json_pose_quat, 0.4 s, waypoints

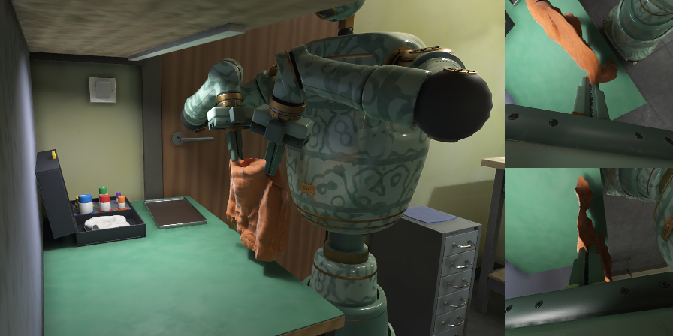R 316 -75 244, 2 35 -94, -100 5 0, 2. L 327 96 247, -1 -35 -94, -60 75 -27, 2. Base. Camera 764 761 404, -50 -84 -19, -86 50 3
{"right": {"position": [0.316, -0.075, 0.244], "rotation": [0.127, -0.678, 0.714, 0.122], "gripper": 0.002}, "left": {"position": [0.327, 0.096, 0.247], "rotation": [0.060, 0.310, -0.934, 0.165], "gripper": 0.002}, "base": [0.000, 0.000, 0.000]}

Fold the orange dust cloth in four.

{"right": {"position": [0.316, -0.083, 0.244], "rotation": [0.126, -0.681, 0.711, 0.123], "gripper": 0.000}, "left": {"position": [0.327, 0.105, 0.247], "rotation": [0.060, 0.311, -0.934, 0.165], "gripper": 0.000}}
